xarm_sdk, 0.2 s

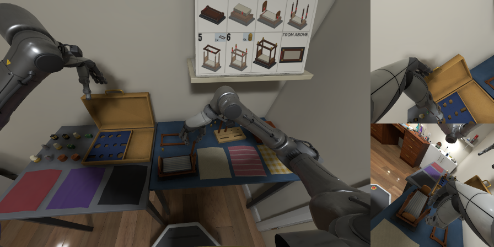R 477 -62 175, -3 4 -100, -8 100 4, 28, tips 15 30 134, 26 73 135, 7 76 135, -11 43 71. L 619 320 372, 0 0 -100, -100 0 0, 104, tips 9 10 133, 25 -112 135, 7 -113 135, -11 -113 131. Base. Head -4 45. Camera 137 -5 632, 70 -5 -71, -7 -100 0
right.set_servo_cartesian([476.5, -61.9, 175.2, 177.6, -1.7, -175.2])
right.set_gripper_position(232)
right.move_thumb(15.1, 29.6, 134.1)
right.move_index(25.5, 72.7, 135.4)
right.move_middle(6.7, 75.5, 134.9)
right.move_ring(-11.1, 43.3, 70.9)
left.set_servo_cartesian([618.9, 320.0, 371.8, 179.8, -0.1, -89.9])
left.set_gripper_position(850)
left.move_thumb(8.8, 9.9, 133.1)
left.move_index(24.9, -112.5, 134.8)
left.move_middle(6.5, -112.6, 135.3)
left.move_ring(-11.4, -113.2, 131.3)
base.move(0.0, 0.0, 0.0)
head.move(-3.9, 45.0)

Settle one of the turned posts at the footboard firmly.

right.set_servo_cartesian([476.6, -61.3, 175.4, 177.6, -1.7, -175.2])
right.set_gripper_position(201)
right.move_thumb(15.0, 30.0, 134.1)
right.move_index(25.5, 71.4, 135.3)
right.move_middle(6.6, 71.3, 134.6)
right.move_ring(-10.6, 43.4, 71.6)
left.set_servo_cartesian([618.8, 319.8, 371.9, 179.8, 0.0, -89.9])
base.move(-0.1, 0.0, 0.0)
